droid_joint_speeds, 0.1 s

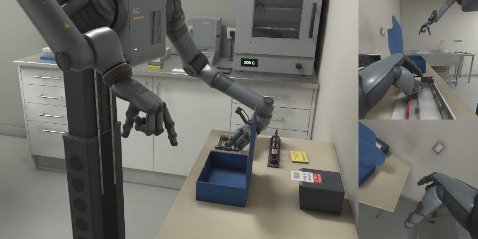R joints 37 144 -80 137 -55 6 163, 354 -388 280, 0 0 -100, 100 0 0, 71, tips 17 -13 122, 29 105 124, 6 44 75, -13 40 67. L joints 6 36 -20 74 117 -88 -68, 356 172 30, -50 -62 -61, -40 79 -47, 4, tips 17 -31 123, 25 -59 125, 6 -45 64, -14 -43 56. Torso joints 850. Base. Camera 757 -1067 613, -41 85 -35, 90 44 1

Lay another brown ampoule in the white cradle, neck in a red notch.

[-0.04, -0.01, 0.05, -0.01, 0.00, -0.01, 0.02, 0.27, 0.000, 0.000, 0.000, 0.000, 0.000, 0.000, 0.000, 0.000, 0.000, 0.000, 0.000, 0.000, 0.02, -0.03, -0.02, -0.03, -0.02, 0.01, -0.01, 1.00, -0.016, 0.058, 0.010, 0.010, -0.052, 0.011, 0.000, 0.000, 0.000, 0.000, 0.000, 0.000, 0.000, 0.000, 0.000, 0.00]
